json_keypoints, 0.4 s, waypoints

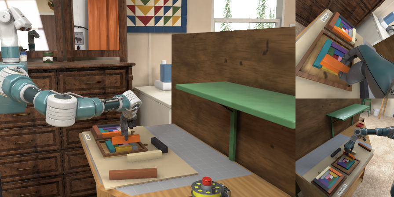R 526 -182 89, 4 8 -100, 14 99 8, 21, tips 15 29 124, 24 65 126, 6 65 125, -10 43 56, -22 42 51. Base. Camera 198 -1480 517, 31 93 -19, 95 -32 -1
{"arm": {"points": [521.1, -191.6, 208.7, 522.7, -202.4, 87.4, 528.3, -161.7, 90.9], "thumb": [15.4, 28.5, 124.5], "index": [23.5, 64.6, 125.6], "middle": [6.4, 65.0, 125.1], "ring": [-9.9, 43.1, 55.8], "little": [-21.7, 41.5, 50.6]}, "base": [0.0, 0.0, 0.000]}

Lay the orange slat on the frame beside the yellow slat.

{"arm": {"points": [509.2, -211.9, 204.6, 511.0, -215.3, 84.0, 511.6, -189.0, 86.1], "thumb": [15.3, 35.0, 122.5], "index": [23.5, 60.6, 124.6], "middle": [6.3, 61.3, 123.9], "ring": [-10.3, 42.5, 56.1], "little": [-21.7, 41.5, 51.6]}}
